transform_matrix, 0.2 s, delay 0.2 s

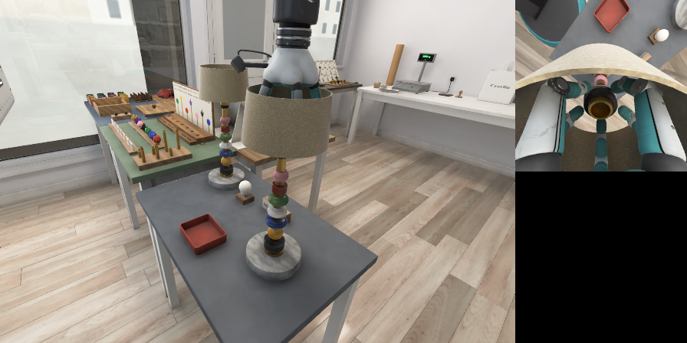R 569 62 371, 0 0 -100, 99 -13 0, 59, tips 0 -38 147, 36 -12 147, 22 31 147, -22 31 147, -36 -12 146. Base. Camera 241 -292 528, 53 71 -48, 81 -58 4
matrix: 0.128 0.992 -0.001 0.569 0.992 -0.128 0.000 0.062 0.000 -0.001 -1.000 0.371; gripper: 0.059; thumb: 0.000 -0.038 0.147; index: 0.036 -0.012 0.147; middle: 0.022 0.031 0.147; ring: -0.022 0.031 0.147; little: -0.036 -0.012 0.146
base: 0.000 0.000 0.000

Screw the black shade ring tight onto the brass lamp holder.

matrix: -0.664 0.748 -0.002 0.570 0.748 0.664 -0.002 0.061 0.000 -0.003 -1.000 0.371; thumb: 0.000 -0.037 0.147; ring: -0.022 0.030 0.146
